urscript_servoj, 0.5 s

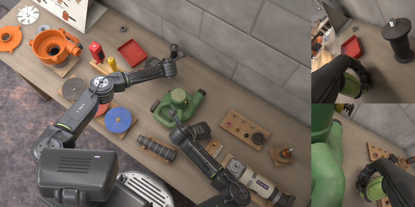R joints 54 29 -81 107 22 -100 102, 466 -119 18, 0 -1 -100, 86 -51 0, 15, tips 15 32 124, 23 61 125, 6 63 125, -10 43 56, -22 42 51. L joints 71 11 -88 44 43 -91 115, 625 209 15, 0 1 -100, -25 -97 0, 15, tips 14 -31 124, 23 -62 125, 6 -62 125, -10 -43 56, -22 -41 51. Torso joints 449. Base. Camera 92 -218 1363, 27 23 -93, 55 -83 -5
servoj([0.9467, 0.5066, -1.4080, 1.8683, 0.3772, -1.7503, 1.7869]) # right
rq_move(215) # right
set_thumb([0.015, 0.032, 0.124]) # right
set_index([0.023, 0.061, 0.125]) # right
set_middle([0.006, 0.063, 0.125]) # right
set_ring([-0.010, 0.043, 0.056]) # right
set_little([-0.022, 0.042, 0.051]) # right
servoj([1.2428, 0.1837, -1.5327, 0.7758, 0.7545, -1.5859, 1.9995]) # left
rq_move(214) # left
set_thumb([0.014, -0.031, 0.124]) # left
set_index([0.023, -0.062, 0.125]) # left
set_middle([0.006, -0.062, 0.125]) # left
set_ring([-0.010, -0.043, 0.056]) # left
set_little([-0.022, -0.041, 0.051]) # left
set_torso([0.449])
set_base([0.000, 0.000, 0.0000])

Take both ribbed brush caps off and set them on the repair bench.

servoj([0.9458, 0.5066, -1.4084, 1.8669, 0.3777, -1.7487, 1.7868]) # right
rq_move(192) # right
set_thumb([0.015, 0.027, 0.124]) # right
set_index([0.023, 0.067, 0.125]) # right
set_middle([0.005, 0.068, 0.125]) # right
set_ring([-0.011, 0.043, 0.056]) # right
set_little([-0.021, 0.041, 0.051]) # right
servoj([1.2423, 0.1838, -1.5333, 0.7770, 0.7536, -1.5862, 2.0014]) # left
rq_move(192) # left
set_thumb([0.014, -0.026, 0.124]) # left
set_index([0.023, -0.066, 0.125]) # left
set_middle([0.006, -0.068, 0.125]) # left
set_ring([-0.010, -0.044, 0.056]) # left
set_little([-0.021, -0.041, 0.052]) # left
set_base([0.000, 0.000, 0.0002])
